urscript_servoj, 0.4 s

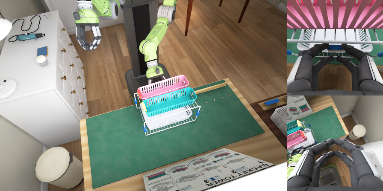R joints 23 -19 96 67 60 -147 149, 502 -380 405, 49 -21 -85, -39 -92 0, 0, tips 19 -8 146, 18 6 146, -18 5 146, -18 -8 146. L joints -39 5 44 44 -13 -69 157, 622 -100 97, 71 0 -71, 0 -100 -1, 28, tips 18 22 147, 18 -23 147, -18 -10 143, -18 11 144. Torso joints 707. Base. Camera 1173 -296 870, -58 11 -80, 28 96 -8
servoj([0.4100, -0.3319, 1.6830, 1.1691, 1.0450, -2.5722, 2.6048]) # right
rq_move(255) # right
set_thumb([0.019, -0.008, 0.146]) # right
set_index([0.018, 0.006, 0.146]) # right
set_middle([-0.018, 0.005, 0.146]) # right
set_ring([-0.018, -0.008, 0.146]) # right
servoj([-0.6873, 0.0803, 0.7636, 0.7641, -0.2262, -1.2042, 2.7381]) # left
rq_move(197) # left
set_thumb([0.018, 0.022, 0.147]) # left
set_index([0.018, -0.023, 0.147]) # left
set_middle([-0.018, -0.010, 0.143]) # left
set_ring([-0.018, 0.011, 0.144]) # left
set_torso([0.707])
set_base([0.000, 0.000, 0.0000])

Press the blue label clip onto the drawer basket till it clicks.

rq_move(254) # right
set_thumb([0.019, -0.005, 0.145]) # right
set_index([0.018, 0.002, 0.145]) # right
set_middle([-0.018, 0.002, 0.144]) # right
set_ring([-0.018, -0.004, 0.144]) # right
servoj([-0.6836, 0.0732, 0.7656, 0.7687, -0.2234, -1.1991, 2.7284]) # left
rq_move(228) # left
set_thumb([0.018, 0.014, 0.145]) # left
set_index([0.018, -0.011, 0.143]) # left
set_middle([-0.018, -0.010, 0.144]) # left
set_base([0.000, 0.000, -0.0001])
